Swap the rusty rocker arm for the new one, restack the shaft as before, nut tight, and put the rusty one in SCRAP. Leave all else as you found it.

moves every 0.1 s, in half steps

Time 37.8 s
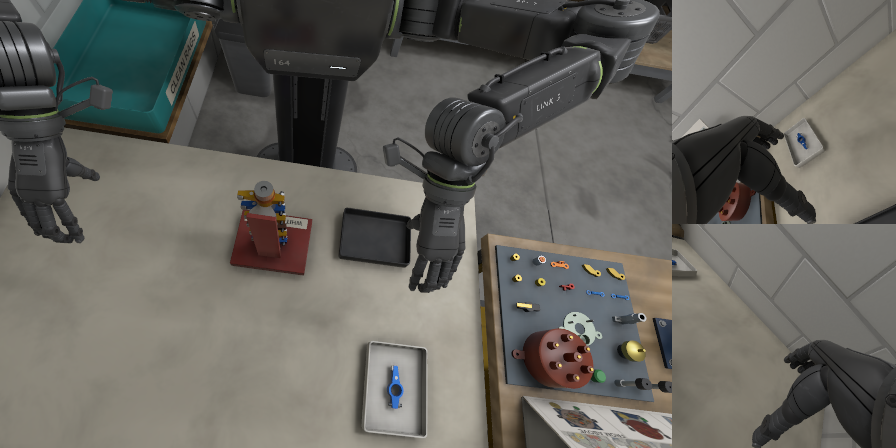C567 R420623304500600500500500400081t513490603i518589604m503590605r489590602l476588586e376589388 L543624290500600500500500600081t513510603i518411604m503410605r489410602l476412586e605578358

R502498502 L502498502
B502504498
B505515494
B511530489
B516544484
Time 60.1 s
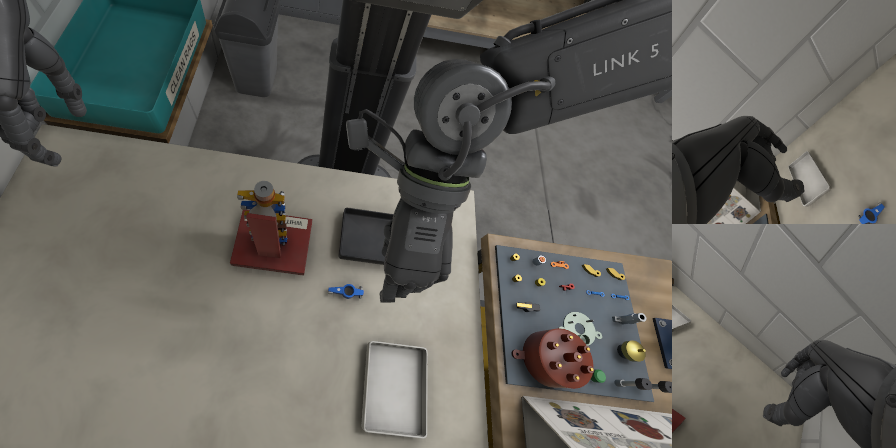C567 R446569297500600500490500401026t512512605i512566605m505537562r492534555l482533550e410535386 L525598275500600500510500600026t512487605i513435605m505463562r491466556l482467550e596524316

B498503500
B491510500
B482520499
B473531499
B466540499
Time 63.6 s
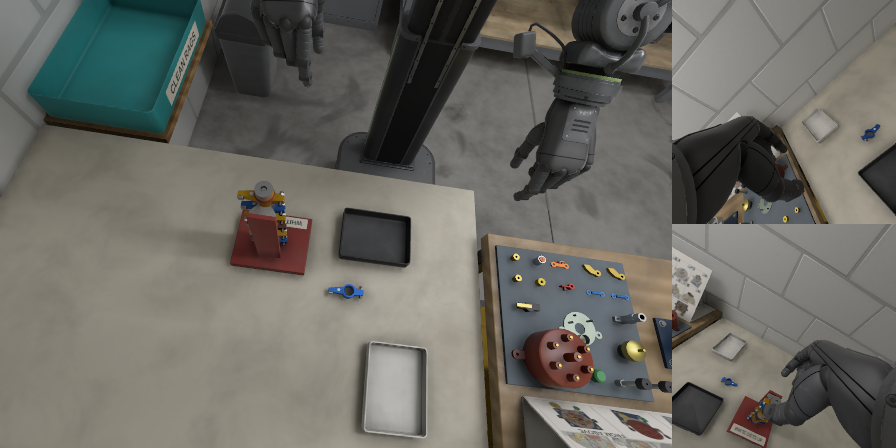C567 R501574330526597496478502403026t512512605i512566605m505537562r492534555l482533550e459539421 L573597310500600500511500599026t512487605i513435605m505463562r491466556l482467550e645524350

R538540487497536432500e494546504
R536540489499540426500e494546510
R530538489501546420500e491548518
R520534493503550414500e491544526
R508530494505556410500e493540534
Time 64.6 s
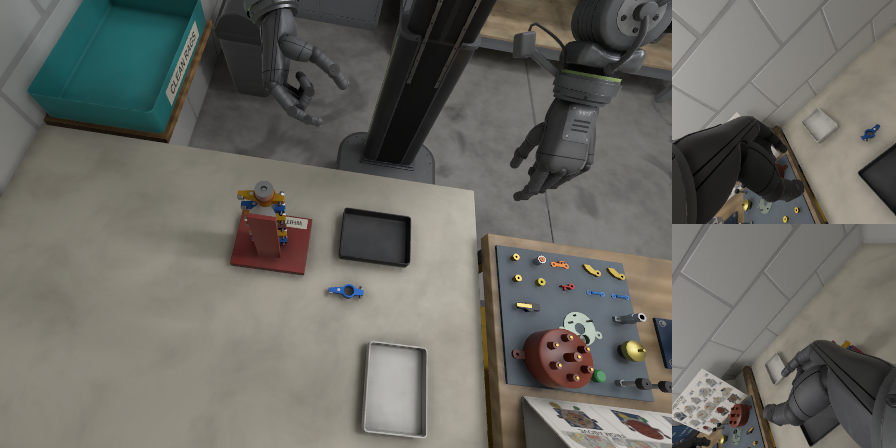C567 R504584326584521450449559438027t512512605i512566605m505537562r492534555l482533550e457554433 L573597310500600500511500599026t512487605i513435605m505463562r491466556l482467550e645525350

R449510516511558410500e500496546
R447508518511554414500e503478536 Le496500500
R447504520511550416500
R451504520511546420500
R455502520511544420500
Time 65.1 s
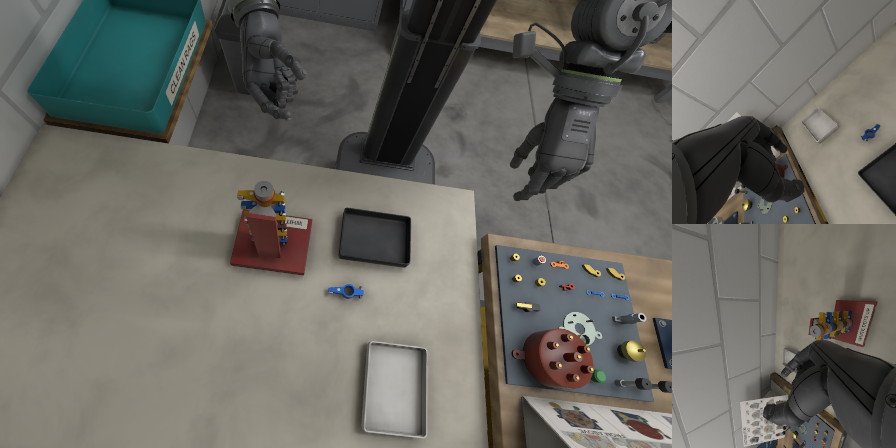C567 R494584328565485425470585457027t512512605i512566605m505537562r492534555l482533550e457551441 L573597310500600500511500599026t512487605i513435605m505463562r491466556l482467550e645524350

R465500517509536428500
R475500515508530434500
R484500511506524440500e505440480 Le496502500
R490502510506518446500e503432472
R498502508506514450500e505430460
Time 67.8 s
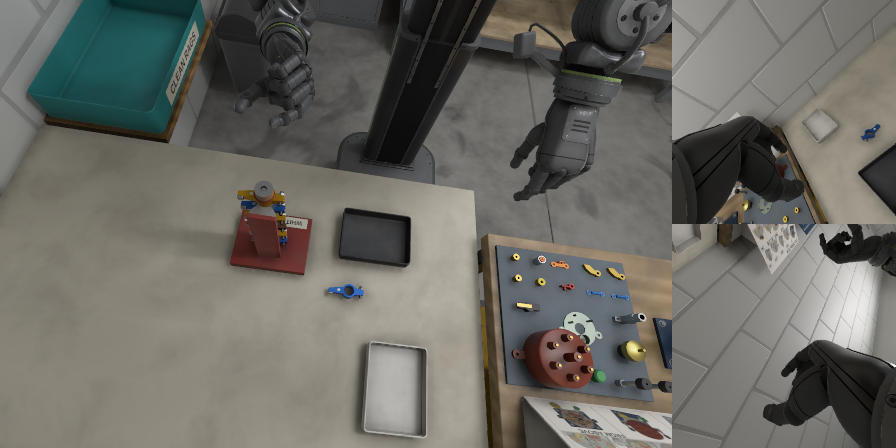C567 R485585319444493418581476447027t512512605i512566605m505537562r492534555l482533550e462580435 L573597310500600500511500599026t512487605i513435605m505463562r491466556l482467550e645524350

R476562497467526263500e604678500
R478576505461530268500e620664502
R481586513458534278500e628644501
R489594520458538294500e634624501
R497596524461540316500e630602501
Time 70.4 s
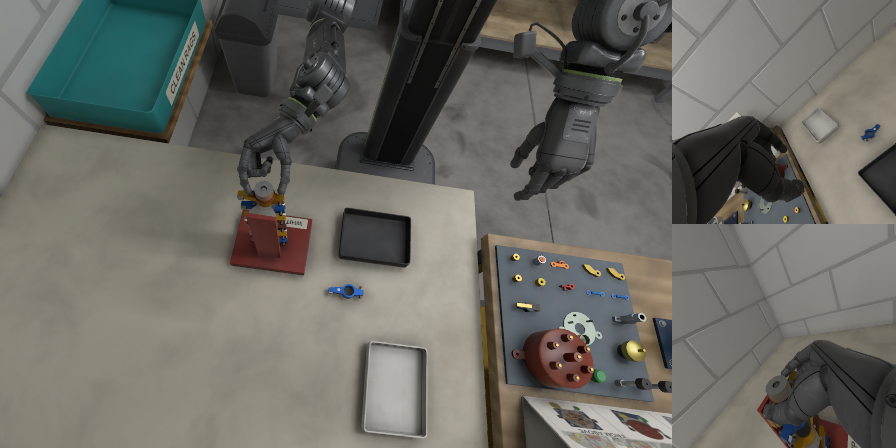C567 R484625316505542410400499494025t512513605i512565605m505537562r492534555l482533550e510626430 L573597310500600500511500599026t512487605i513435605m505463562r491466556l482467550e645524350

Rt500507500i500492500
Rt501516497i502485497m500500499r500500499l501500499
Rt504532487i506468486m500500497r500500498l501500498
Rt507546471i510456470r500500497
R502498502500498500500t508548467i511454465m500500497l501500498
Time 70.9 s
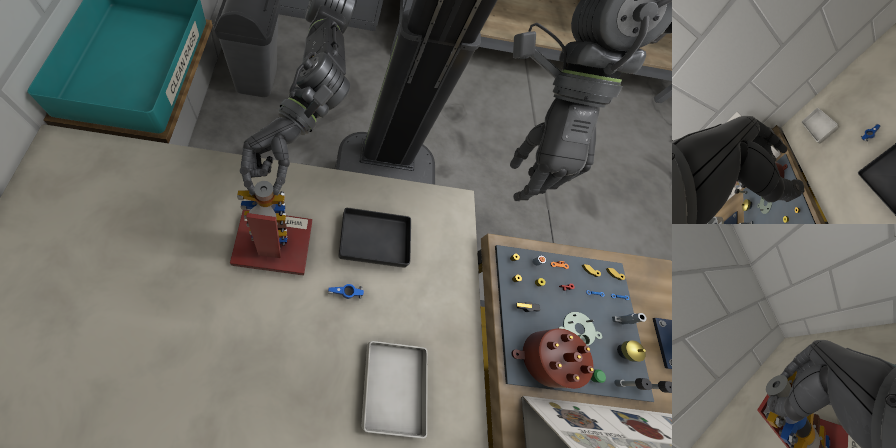C567 R484625316505542410400499494012t513522604i512558605m505537560r492534554l482533549e510626430 L573597310500600500511500599026t512487605i513435605m505463562r491466556l482467550e645524350

R500498504500488500500t508548466i511453464m500500497r500500498l500500498e468488509
R494496504500476500500t508546467i512451463r500500498
R490496504500464500500t508544469m500500497r500500498l500500498
R486498501500456500500t508542470r500500498
R488498502500452500500
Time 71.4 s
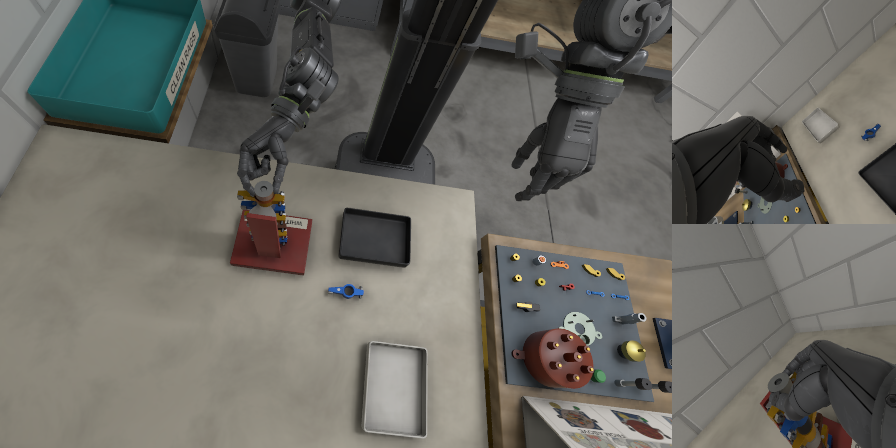C567 R484625316520543412402500478010t514526603i512560603m505537556r492533551l482533546e500621434 L574597310500600500511500599026t512487605i513435605m505463562r491466556l482467550e645524350

R488496502500450500500t507544469i512450466m500500498r500500498l500501498
R490496500500450500500
R490494500500450500500
R490494498500450498500t505545468i511451467m500501499r500501499l500501499
R490494498500452498500
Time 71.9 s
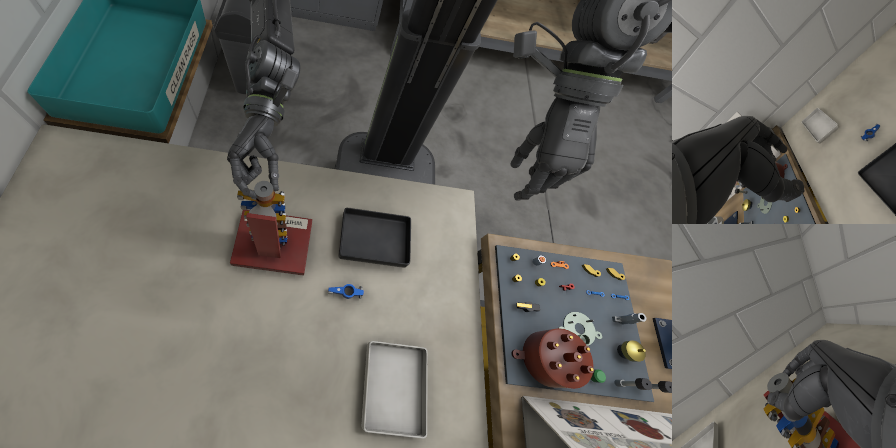C567 R484625316547543423415499447010t514525604i512560603m505537554r492534549l482534544e480607437 L573597310500600500511500599026t512487605i513435605m505463562r491466556l482467550e645524350

R492496498500456500500
R490496498500462500500
Rm500500499r500501499
R492496500
hold
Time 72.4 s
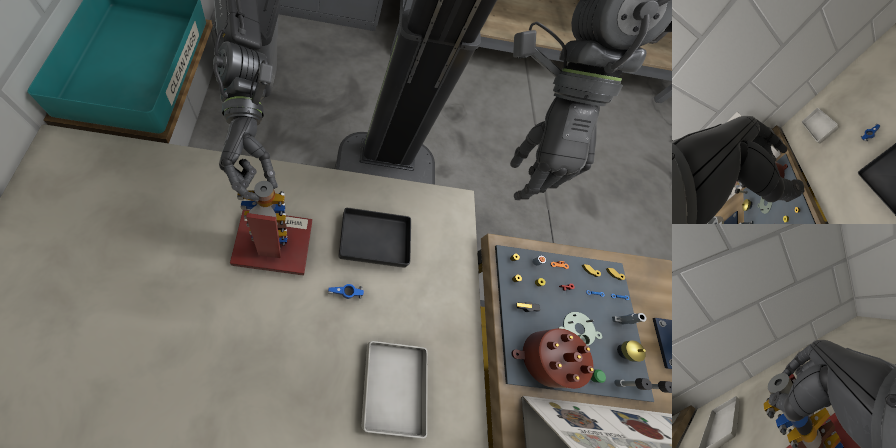C567 R484625316564542436429500429011t513526603i512560603m505538553r492535548l482535543e467589433 L573597310500600500511500599026t512487605i513435605m505463562r491466556l482467550e645524350

hold
hold
Rt505538478i508459479r500501500
Rt501514495i502484496
Rt500499500i500501500r500499500
Rr500499500
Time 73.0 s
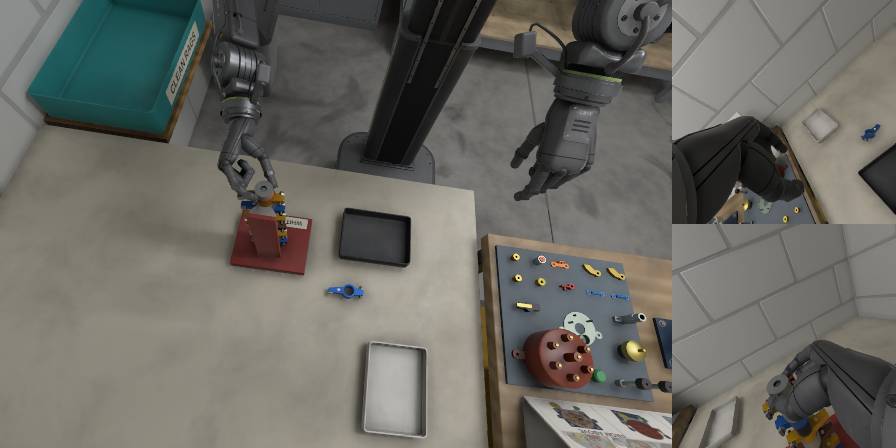C567 R483625315564542436429500429014t513522604i512559603m505538552r492536547l482535543e466589432 L573597310500600500511500599026t512487605i513435605m505463562r491466556l482467550e645524350

Rt500501499i500504500
Rt500501499i500504500
Rt500497499i500507501m500500502r500500501l500500501
Rt500491500i500507502m500499505l500499503
Rt499491501i500504502m500498506r500499505
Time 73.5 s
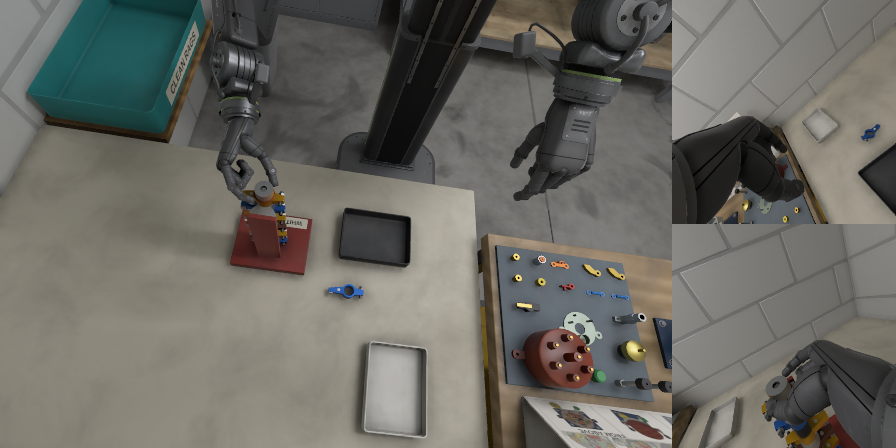C567 R483625315564542436429500429022t513517604i512567604m505537554r492535548l482534544e466588432 L573597310500600500511500599026t512487605i513435605m505463562r491466556l482467550e645524350

Rt499495501m500499506r500499504l501498503
R504496502502498502500t500499500i500498500m500500505l501499503
R504494502510500510500i500497500r500500502l501499502
R504490500517500519500t500501500
R506486500525502527500m500500501r500500502l500500502
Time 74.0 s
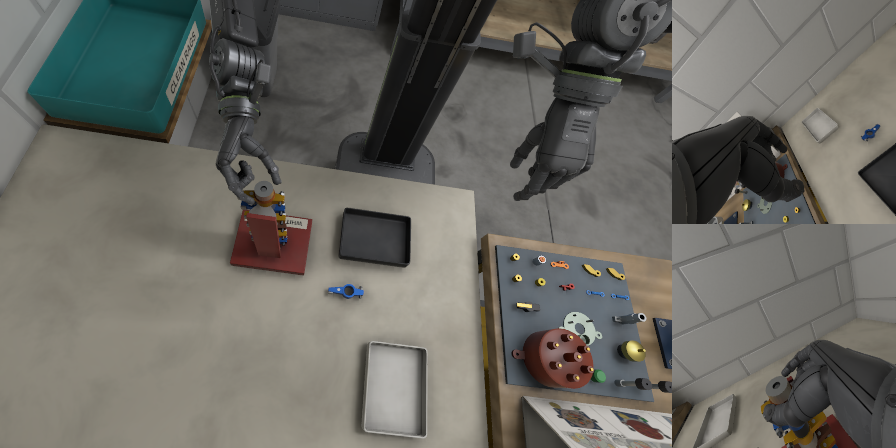C567 R483625315562547438430500429026t513512604i512566605m505536561r492534553l483533548e465586432 L573597310500600500511500599026t512487605i513435605m505463562r491466556l482467550e645524350

R506484498531502531500e481454471
R506482500535504533500r499500502e483454467
R506482500535504533500
R506482500535502533500
R508484500535502533500
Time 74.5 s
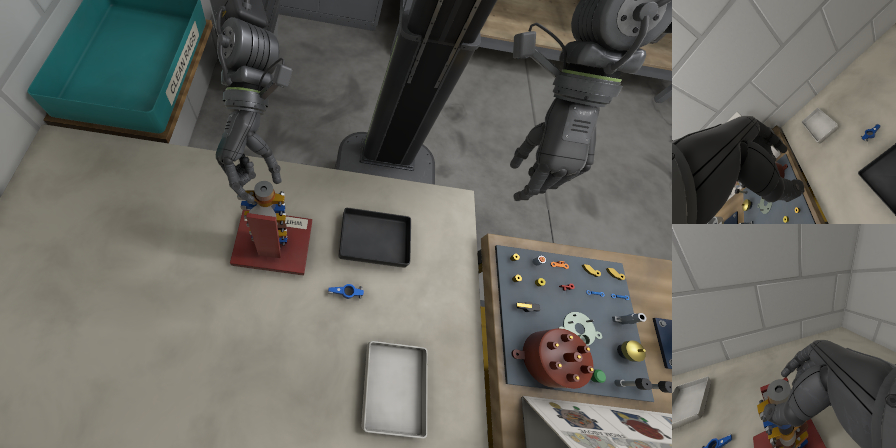C567 R483623315548572450428500431026t512513604i512565605m505536562r491534555l482533550e462579426 L573597310500600500511500599026t512487605i513435605m505463562r491466556l482467550e645524350

R506486500531502531500
R508488500525502525500
R506490500517500517500
R504494500512500510500
hold
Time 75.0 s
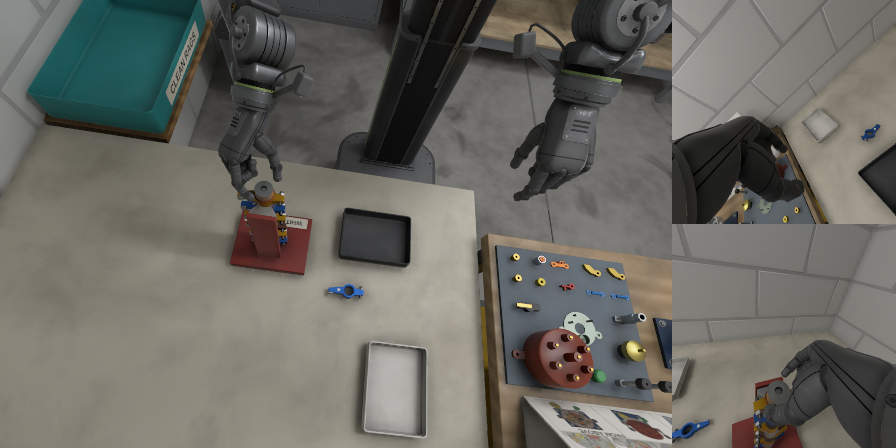C567 R483621315535586463427500431026t512513604i512565605m505536562r491534555l482533550e463579421 L573597310500600500511500599026t512487605i513435605m505463562r491466556l482467550e645524350

hold
hold
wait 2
R502510502t500501500i500499500
R502520504498500500500t501506500i501494500r500500499l500500499
R502520504t500502500i500498500r501500500l501500500
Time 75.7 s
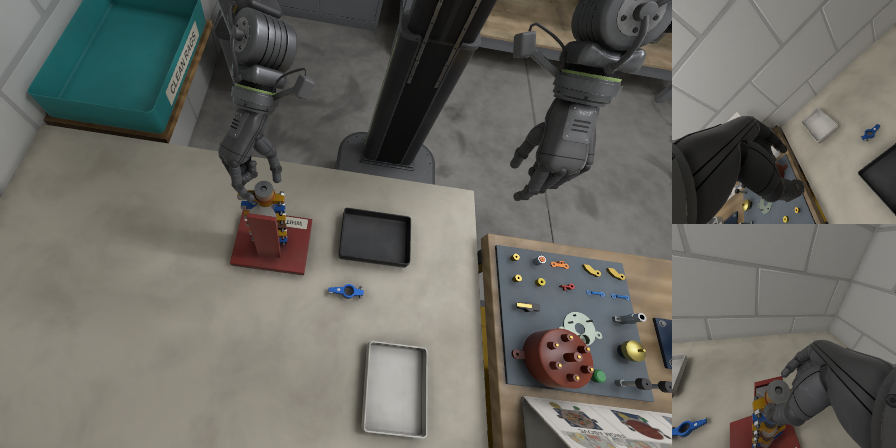C567 R483623315534587464427500431023t513514604i512564605m505536562r491534555l482533550e463579420 L573597310500600500511500599026t512487605i513435605m505463562r491466556l482467550e645524350

Rt500507500i500495500l501500500
Rt500504500i500496500r500500501l500500501
Rt500504500
R502498502t500504500i500496500
Rt500501500i500499500
Rt500507499i501493499r500500499l500500499
Rt501513497i502487497m500500497r500500497l501500498
Rt501516495i502484495
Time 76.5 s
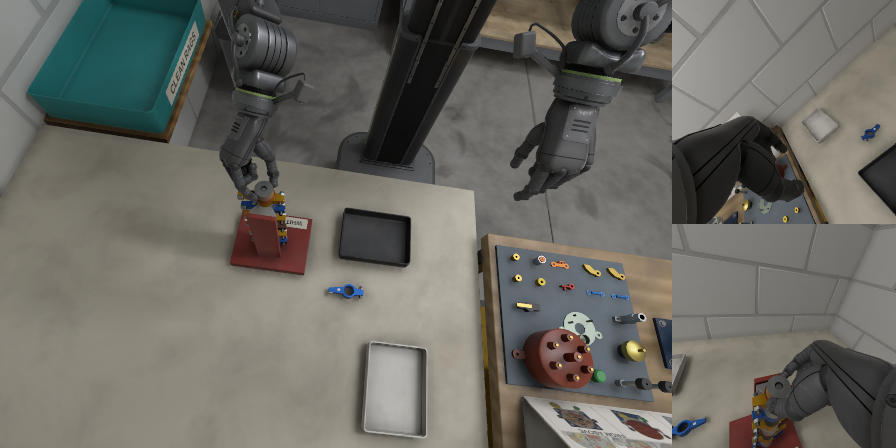C567 R483624315534587463427500431014t513520605i513557605m505536560r492534554l482533549e463580420 L573597310500600500511500599026t512487605i513435605m505463562r491466556l482467550e645524350

R502498502500498500500l501500498
R502498502500488500500t501517495i502484495m500500497r500500498l501500498
R502498502500476500500r500500498
R500498500500466500500m500500497r500500498l500500498
R500498500500460500500m500500497r500500498l500500498
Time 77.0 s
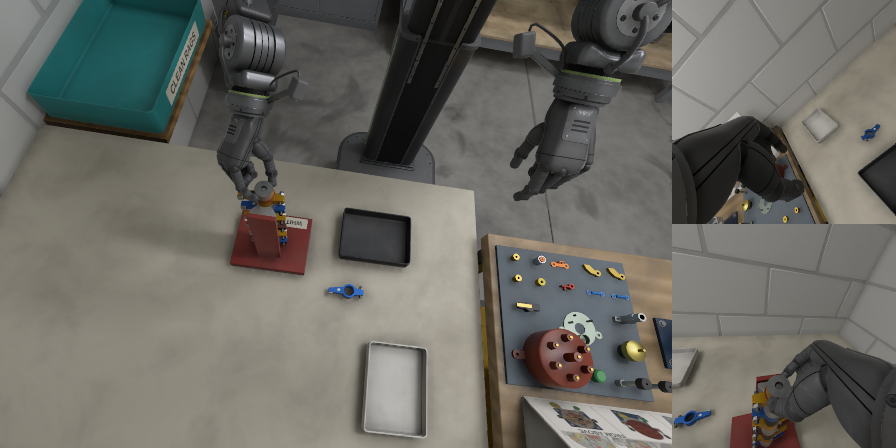C567 R483624315539587468437500423013t513521604i513557605m506536556r492533551l483533546e463578421 L573597310500600500511500599026t512487605i513435605m505463562r491466556l482467550e645524350

R500498500500456500500
R500498500500454500500m500500498r500500498l500500498
R500498500500454500500
R500498498500454500500
R500498498500454500500m500501499r500501499l500501499
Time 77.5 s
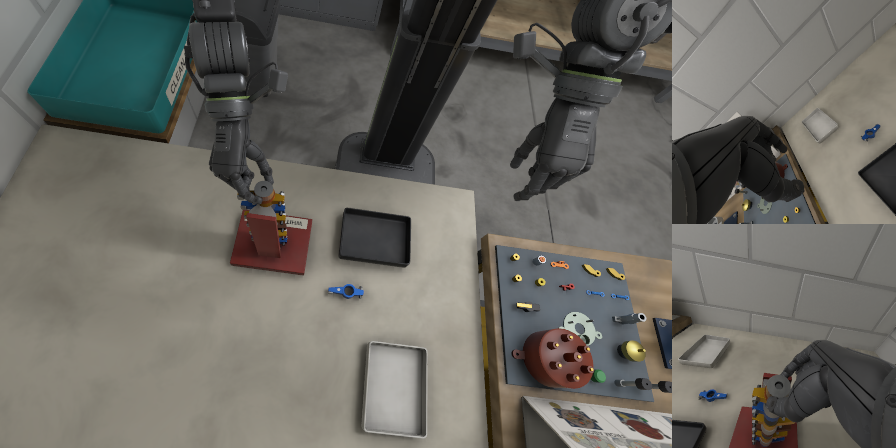C567 R483624315546587481461500408013t513521604i513557605m506536554r492533549l482533544e462576419 L573597310500600500511500599026t512487605i513435605m505463562r491466556l482467550e645524350

R502498498498456500500
R502496500498458500500
R502496500498464500500t500513497i501488497
Rt500504499i500496499
Rt500499500i500501500
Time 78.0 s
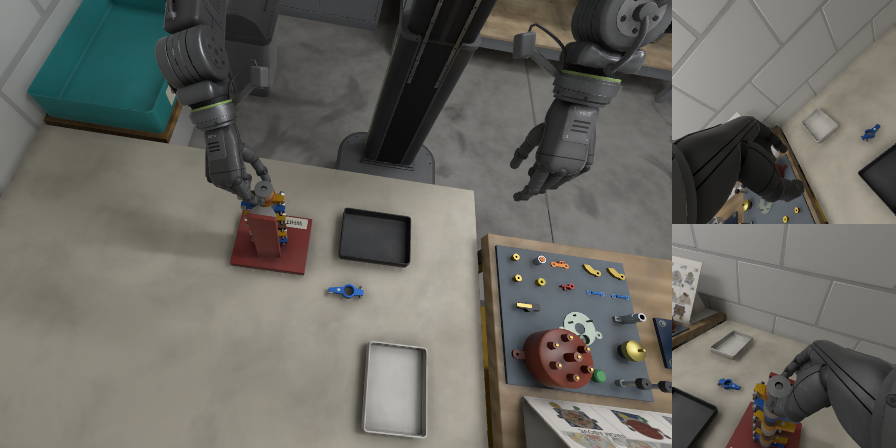C567 R483624315550586493486500401014t514520604i512557605m506537553r492534548l482534544e464578416 L573597310500600500511500599026t512487605i513435605m505463562r491466556l482467550e645524350

Rt500499500
R504498502500498500500t500498500i501502500
R504498502
hold
hold
R498498502
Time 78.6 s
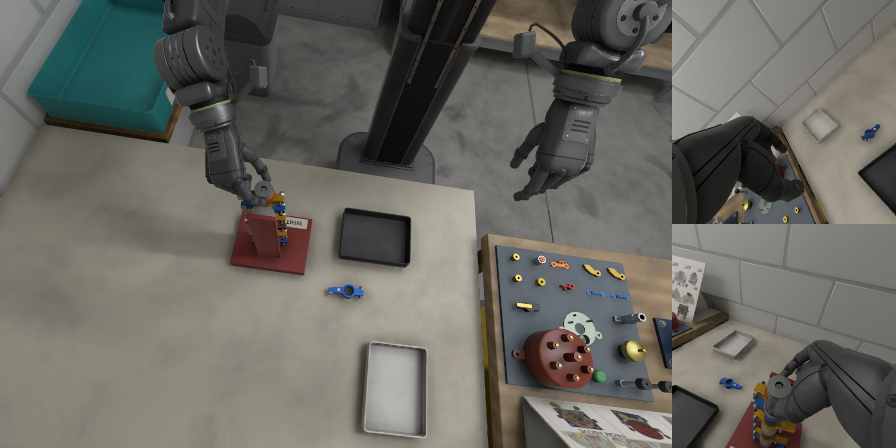C567 R483624315550586494488500401018t514518604i513560605m506537553r492534548l482534544e464578415 L573597310500600500511500599026t512487605i513435605m505463562r491466556l482467550e645524350

R478496505i500501500m500499503r500500502l500500501
R460496510t499499500m500499506
R473496523m500499506r500500504l500499504
R505498532m500500505l500500503
R541498528m500500504l500500502
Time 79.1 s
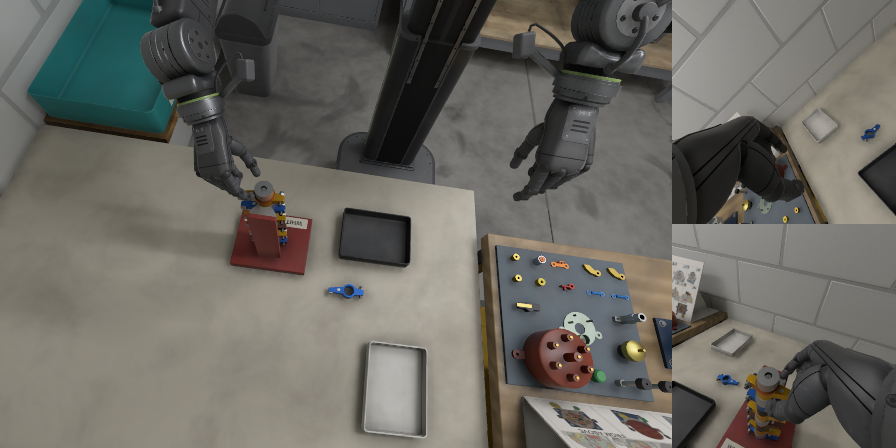C567 R478624317550586494488500401019t513517604i513561605m506536559r492534552l482533547e463577417 L573597310500600500511500599026t512487605i513435605m505463562r491466556l482467550e645524350

R562496512r500500502l500500501
R564498488i500498500l500500501
R557498468i502491500r500500503l501499503
R528498457i502488500e520520451
R492496454i501495500
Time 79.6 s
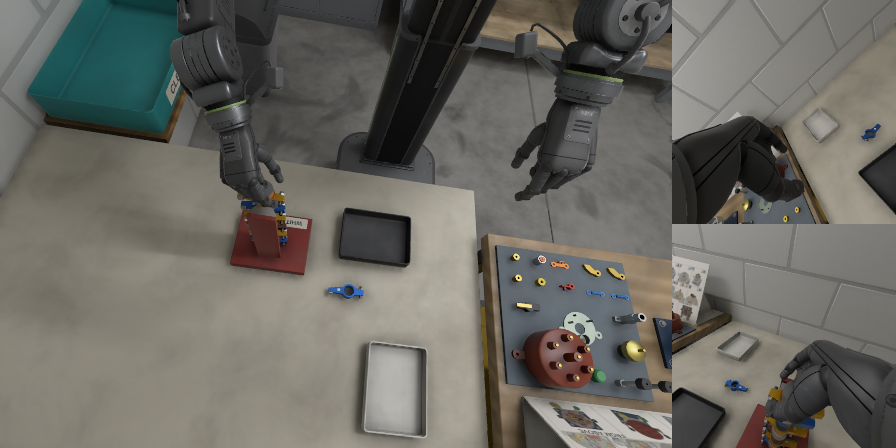C567 R488624314550586494488500401019t513517604i513560605m506536562r492534555l482532550e464578415 L574597310500600500511500599026t512487605i513435605m505463562r491466556l482467550e645524350

R457498468i500499500
R440500490i500502500
R439498518
R451496538t493509499
R480498547t494513499
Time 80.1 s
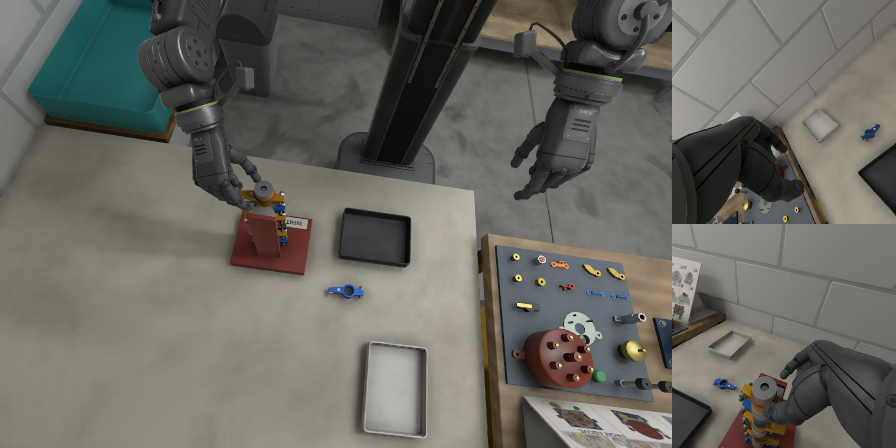C567 R479624313550586494488500401023t513513605i513562605m506536562r492534556l482532550e465579413 L573597310500600500511500599026t512487605i513435605m505463562r491466556l482467550e645524350

R514498549t498505500
R547498536t501501500
R565496516t501498500
R566496488
R557498466i502491500
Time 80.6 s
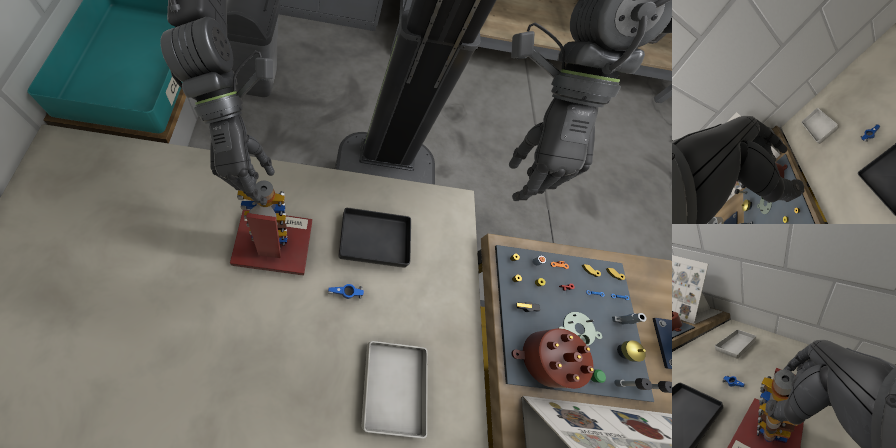C567 R486624317550586493488500401022t512517604i512568606m506536562r492534556l482532550e462576419 L573597310500600500511500599026t512487605i513435605m505463562r491466556l482467550e645524350

R526498457i502488499
R490498456i500495499
R457498470i500499500
R440500490i500501500
R441498516t498503500i500502501
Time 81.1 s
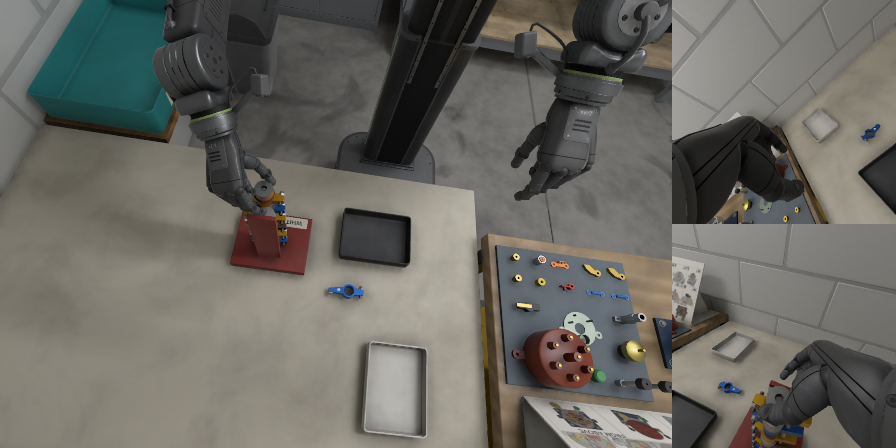C567 R482624311550586494488500401028t517508605i513561605m506536562r492534556l482532550e466580411 L574597310500600500511500599026t512487605i513435605m505463562r491466556l482467550e645524350

R451496536t494509499
R480498547500500502500t495512499
R514498549t498506500
R547496536t500501500
R565494516
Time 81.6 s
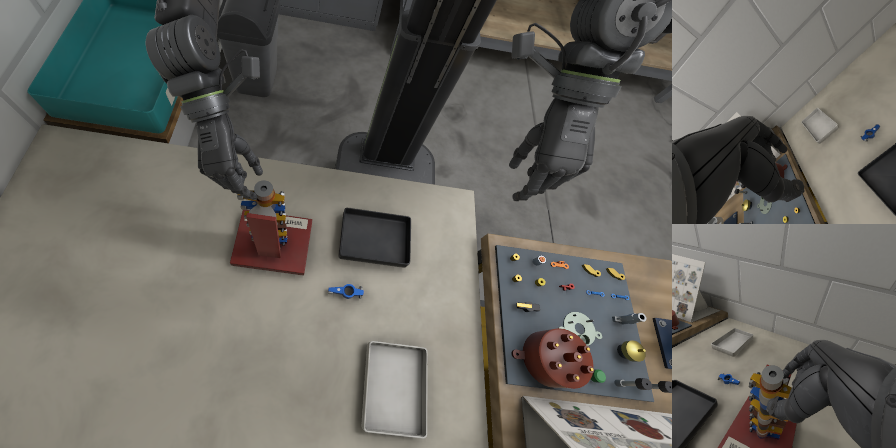C567 R480624319549587493488499401020t512519604i511567606m506536562r492534556l482532550e462577419 L573597310500600500511500599026t512487605i513435605m505463562r491466556l482467550e645524350

R564496488t501498500
R555498470i502490499
R517498473i503487499e513514466
R481496485i501495499e507504480
R466498499i500500501
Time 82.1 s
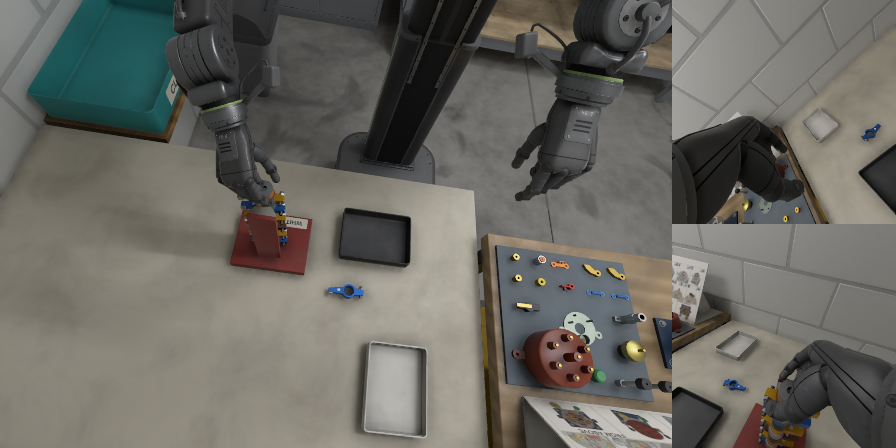C567 R487624315550587494488500401018t512517604i513560605m506536562r492534556l482532550e464578415 L574597310500600500511500599026t512487605i513435605m505463562r491466556l482467550e645524350

R472500505i499502500
hold
Ri500501500
hold
hold
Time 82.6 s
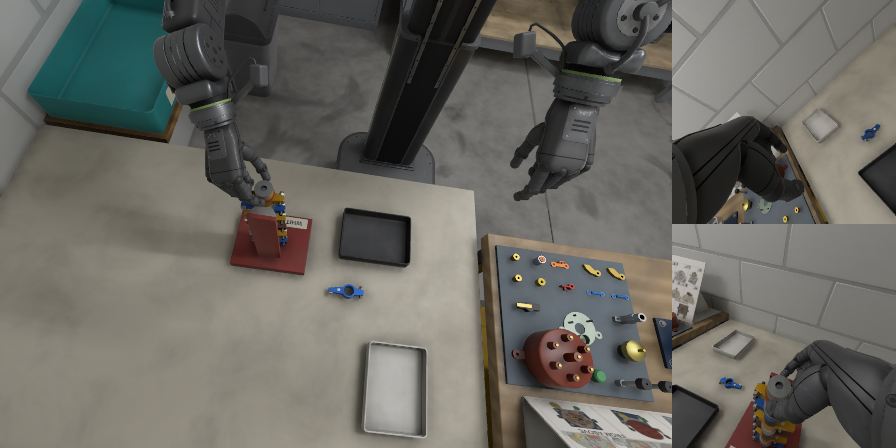C567 R483624315550587494488500401020t512517604i513562605m506536562r492534556l482532550e464578415 L573597310500600500511500599026t512487605i513435605m505463562r491466556l482467550e645524350

hold
R500498502
hold
hold
R480496503
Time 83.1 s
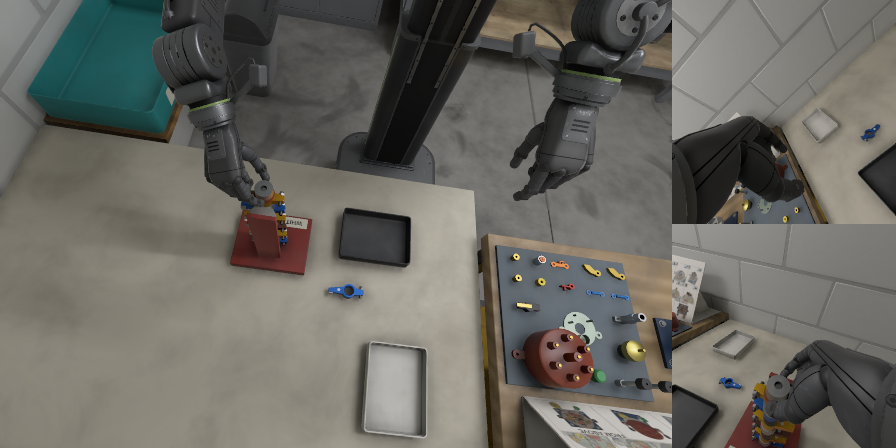C567 R483624315550587494488500401020t512517604i513562605m506536562r492534556l482532550e464578415 L573597310500600500511500599026t512487605i513435605m505463562r491466556l482467550e645524350

R462496509
R471496521
R503498532
R539498527
R562498512
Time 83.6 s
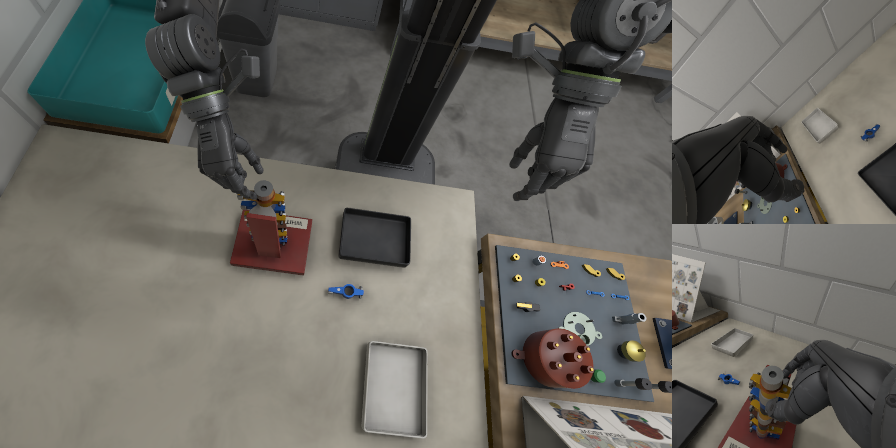C567 R480624319549587494488500401022t512517604i511566606m506536562r492534556l482532550e462576419 L573597310500600500511500599026t512487605i513435605m505463562r491466556l482467550e645524350

R565496486i500498500
R557498466i502491500
R526498457i502488499
R490498456i501495499
R457498470i500500499
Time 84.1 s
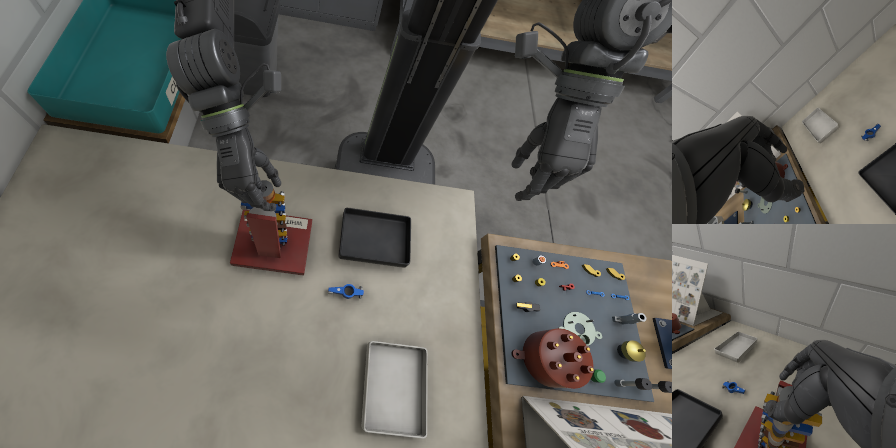C567 R487623312550587494488500401019t513516604i513559605m506536562r492534556l482532550e465579413 L574597310500600500511500599026t512487605i513435605m505463562r491466556l482467550e645524350

R440498490i500502500
R439498516
R449496536t494510499i500501501
R480498547t494514499
R516498549t498506499
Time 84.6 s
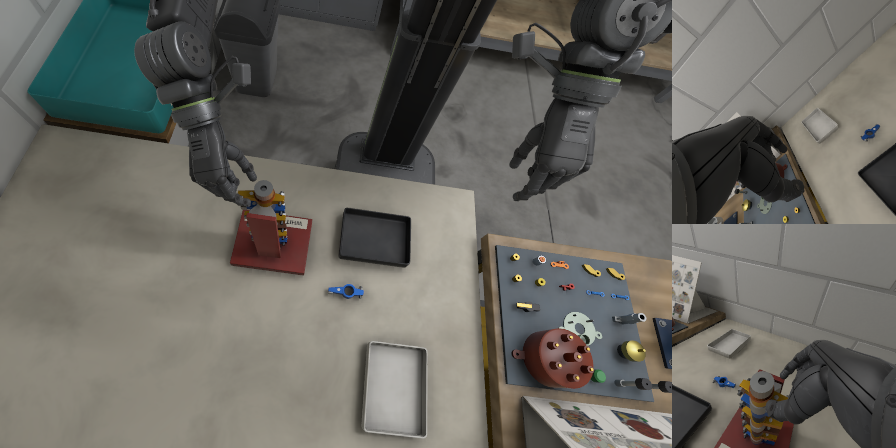C567 R477624315550587494488500401019t512517604i513562605m506536562r492534556l482532550e464579415 L573597310500600500511500599026t512487605i513435605m505463562r491466556l482467550e645524350

R547496536t500501500
R565494516t501498501
R564496488
R557498466i502492499
R526498455i502488499
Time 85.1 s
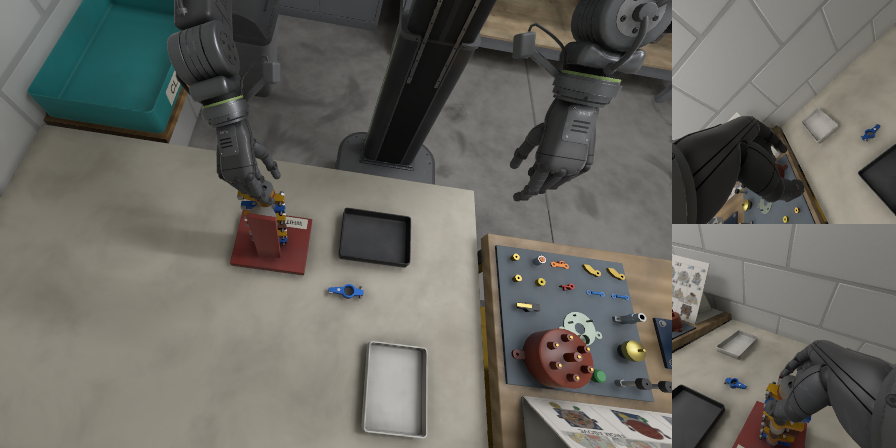C567 R488623315550587494488500401020t512517605i513563605m506536562r492534556l482532550e463578417 L573597310500600500511500599026t512487605i513435605m505463562r491466556l482467550e645524350

R490496456i500496500
R457498470i500500501e513508462
R440500492t500500499i500501500
R439498518i500501500
R449498536t493509499
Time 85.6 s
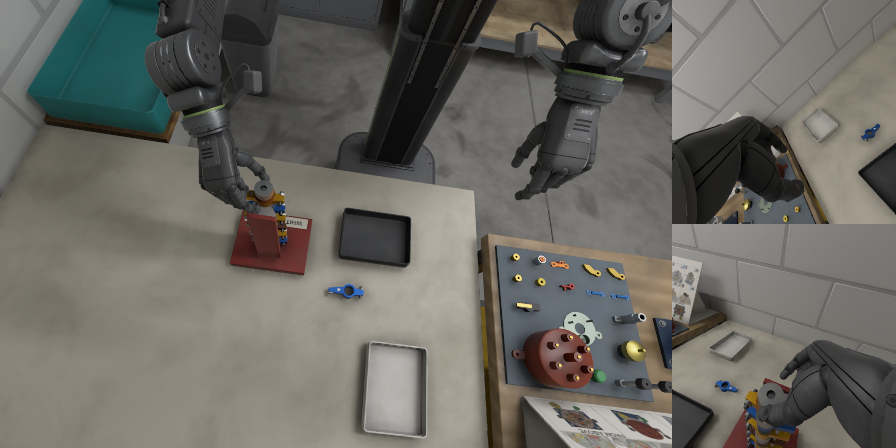C567 R481623312550587494488500401029t517507605i513561605m506536562r492534556l482532550e465580412 L574597310500600500511500599026t512487605i513435605m505463562r491466556l482467550e645524350

R478498547t493513499
R514498549t498506499
R547496536t500501500
R567496517t501498500
R564496488
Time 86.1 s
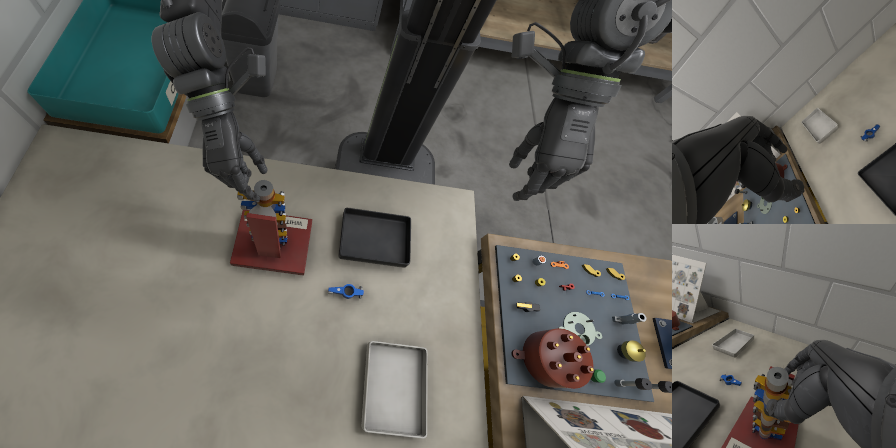C567 R483623318549587493488499401023t512518604i510571606m506536562r492534556l482532550e462576419 L573597310500600500511500599026t512487605i513435605m505463562r491466556l482467550e645524350

R555498466i502491499
R524498455i502488499
R490496454i501495499
R457500470i500500501
R440500492
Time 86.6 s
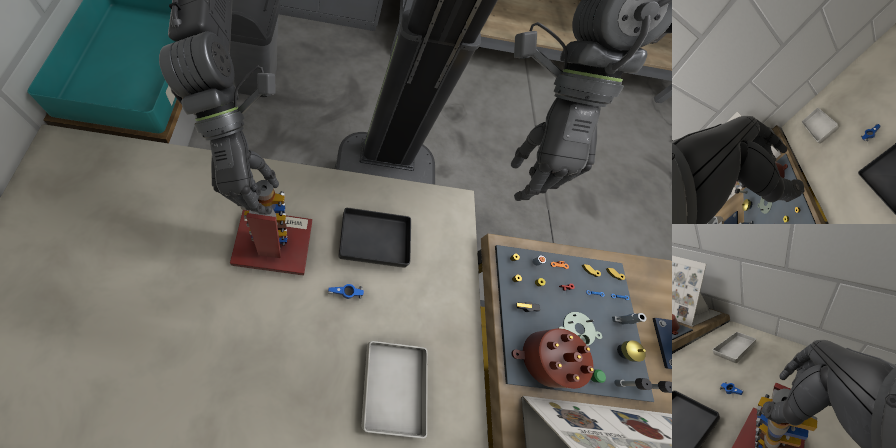C567 R485623311550586494489500401025t517511605i513561605m506536562r492534556l482532550e466580412 L574597310500600500511500599026t512487605i513435605m505463562r491466556l482467550e645524350

R439498518
R449496536t494510500
R480498547t494513499
R514498549t498506500
R549496536t500501500
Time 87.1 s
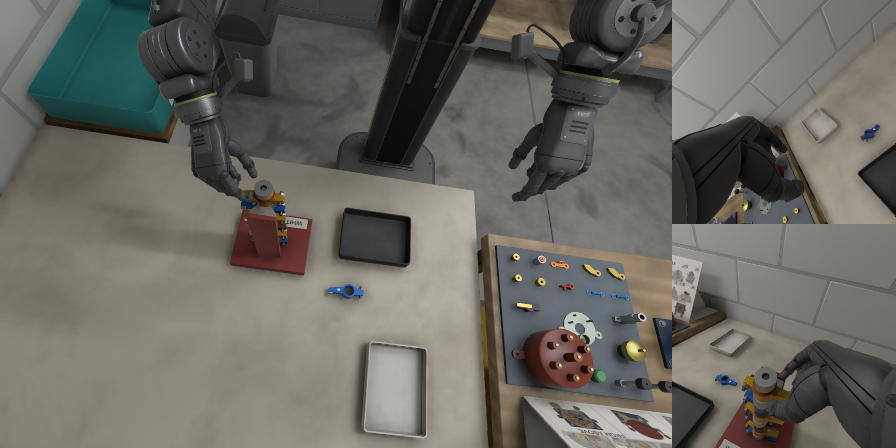C567 R479623317550587494488500401017t511519604i513561606m506536562r492534556l482532550e463578417 L573597310500600500511500599026t512487605i513435605m505463562r491466556l482467550e645524350

R565494516t501498500i500500499
R564496488
R555498466e515516461
R526498455i502488499
R490496456i501495500
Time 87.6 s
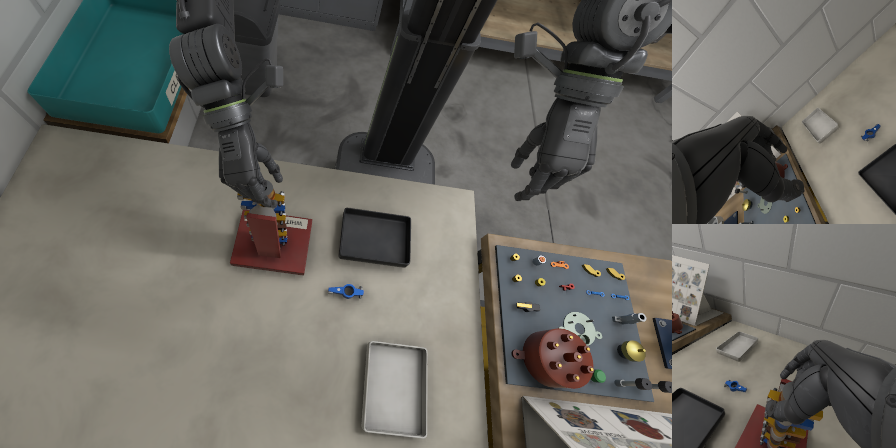C567 R488623313549587494488500401019t512517604i513561605m506536562r492534556l482532550e464578415 L574597310500600500511500599026t512487605i513435605m505463562r491466556l482467550e645524350

R457498470i500499500
R440498490i500501500
R441498516
R451498536t494510499i500501500
R480498547t495513499
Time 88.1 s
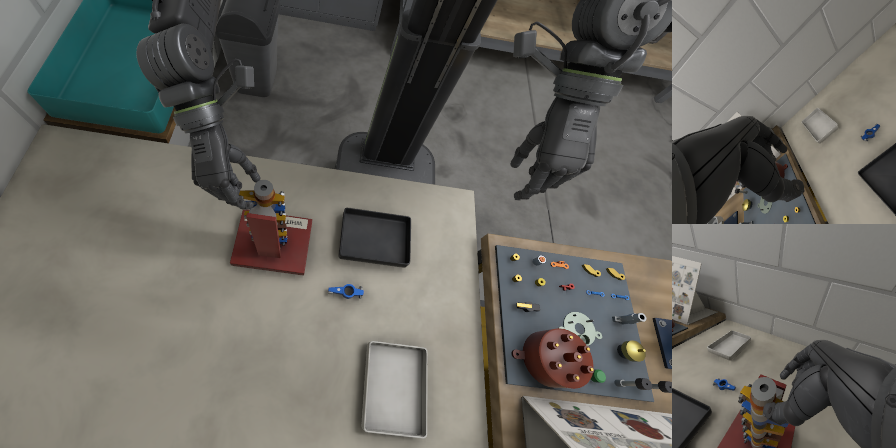C567 R478623314550587494488500401021t512515604i513561605m506536562r492534556l482532550e465579413 L573597310500600500511500599026t512487605i513435605m505463562r491466556l482467550e645524350

R514498549t499506500
R547496536t501501500
R565496516t501498500
R564498488
R557500466i502492500
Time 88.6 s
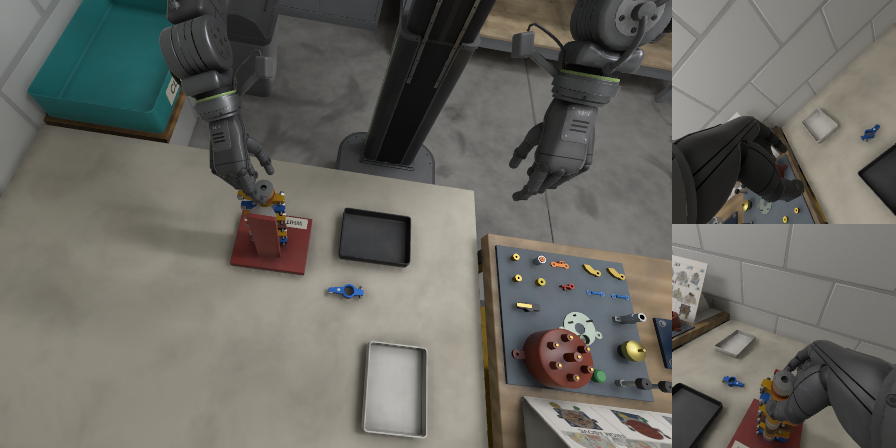C567 R485623317549587494488500401022t513517604i512568605m506536562r492534556l482532550e462576418 L573597310500600500511500599026t512487605i513435605m505463562r491466556l482467550e645524350

R526498457i502489500
R490496454
R457498470i500499500
R442498488i500501500
R450496500
